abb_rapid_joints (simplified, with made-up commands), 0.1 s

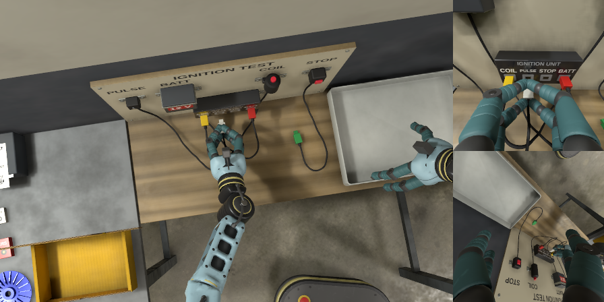R joints 95 3 -91 60 93 -71 -87, 579 84 323, 20 28 -94, -81 58 0, 112, tips 19 -66 131, 19 66 131, -19 66 131, -19 -66 131. L joints 57 60 -95 75 -20 -28 -151, 635 455 120, 87 20 -46, 22 -98 0, 0, tips 19 3 128, 19 -5 130, -19 -8 131, -19 8 131. Torso joints 861. Base. Camera 433 425 1317, 13 2 -99, 7 -100 -1
T_ROB_R: MoveAbsJ [94.6,2.7,-91.1,60.1,93.5,-71.4,-87.0], v10, fine, tool0;
T_ROB_R: g_MoveTo 111.7;
T_ROB_R: Set_thumb [18.6,-65.9,131.2];
T_ROB_R: Set_index [18.6,65.7,131.2];
T_ROB_R: Set_middle [-18.6,65.7,131.2];
T_ROB_R: Set_ring [-18.6,-65.7,131.2];
T_ROB_L: MoveAbsJ [56.8,60.0,-95.1,74.6,-20.2,-27.9,-151.5], v10, fine, tool0;
T_ROB_L: g_MoveTo 0.0;
T_ROB_L: Set_thumb [18.6,2.7,128.4];
T_ROB_L: Set_index [18.6,-5.5,130.1];
T_ROB_L: Set_middle [-18.6,-8.5,131.1];
T_ROB_L: Set_ring [-18.6,8.4,130.5];
Set_torso [860.7];
Set_base [0.0,0.0,0.0];

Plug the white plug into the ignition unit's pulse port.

T_ROB_L: MoveAbsJ [57.4,57.8,-94.9,70.5,-19.8,-25.9,-151.6], v200, fine, tool0;
T_ROB_L: Set_thumb [18.6,-32.8,94.9];
T_ROB_L: Set_index [18.6,41.6,69.1];
T_ROB_L: Set_middle [-18.6,41.5,68.2];
T_ROB_L: Set_ring [-18.6,-41.0,68.7];
Set_base [0.2,0.1,0.0];
